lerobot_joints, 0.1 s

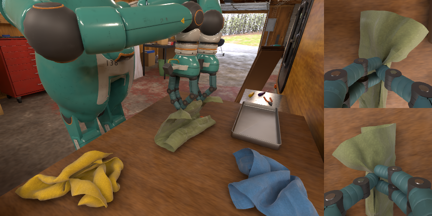R joints 78 36 -59 95 78 -99 -100, 451 -60 932, 0 0 -100, -99 14 0, 0, tips 0 -8 146, 12 3 147, -12 3 147. L joints 110 39 -105 90 -71 64 58, 472 57 926, 0 -1 -100, 99 -14 0, 0, tips 0 6 146, 12 -3 146, -12 -3 147. Torso joints 483. Base. Camera 655 -511 1138, -47 78 -41, 85 53 3
{"right_j1.pos": 78.1, "right_j2.pos": 36.1, "right_j3.pos": -58.6, "right_j4.pos": 95.4, "right_j5.pos": 78.4, "right_j6.pos": -99.4, "right_j7.pos": -100.3, "right_grip.pos": 0, "right_thumb_x.pos": 0.0, "right_thumb_y.pos": -8.0, "right_thumb_z.pos": 145.6, "right_index_x.pos": 11.5, "right_index_y.pos": 3.2, "right_index_z.pos": 147.1, "right_middle_x.pos": -11.5, "right_middle_y.pos": 3.4, "right_middle_z.pos": 147.0, "left_j1.pos": 109.7, "left_j2.pos": 39.4, "left_j3.pos": -104.6, "left_j4.pos": 90.4, "left_j5.pos": -71.5, "left_j6.pos": 63.9, "left_j7.pos": 57.9, "left_grip.pos": 0, "left_thumb_x.pos": 0.0, "left_thumb_y.pos": 6.1, "left_thumb_z.pos": 145.5, "left_index_x.pos": 11.5, "left_index_y.pos": -3.3, "left_index_z.pos": 146.4, "left_middle_x.pos": -11.5, "left_middle_y.pos": -2.7, "left_middle_z.pos": 146.8, "t1.pos": 483.1, "forward.pos": 0.0, "left.pos": 0.0, "turn_left.pos": 0.0}

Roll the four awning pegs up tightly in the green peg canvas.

{"right_j1.pos": 76.9, "right_j2.pos": 36.5, "right_j3.pos": -58.5, "right_j4.pos": 101.8, "right_j5.pos": 78.7, "right_j6.pos": -100.3, "right_j7.pos": -94.8, "right_grip.pos": 0, "right_thumb_x.pos": 0.0, "right_thumb_y.pos": 21.1, "right_thumb_z.pos": 126.9, "right_index_x.pos": 11.5, "right_index_y.pos": -20.9, "right_index_z.pos": 133.3, "right_middle_x.pos": -11.5, "right_middle_y.pos": -20.0, "right_middle_z.pos": 133.2, "left_j1.pos": 111.1, "left_j2.pos": 41.9, "left_j3.pos": -105.6, "left_j4.pos": 98.4, "left_j5.pos": -73.6, "left_j6.pos": 62.3, "left_j7.pos": 63.3, "left_grip.pos": 0, "left_thumb_x.pos": 0.0, "left_thumb_y.pos": -22.9, "left_thumb_z.pos": 127.1, "left_index_x.pos": 11.5, "left_index_y.pos": 18.8, "left_index_z.pos": 133.9, "left_middle_x.pos": -11.5, "left_middle_y.pos": 20.4, "left_middle_z.pos": 133.2, "t1.pos": 483.1, "forward.pos": 0.0, "left.pos": 0.0, "turn_left.pos": 0.0}
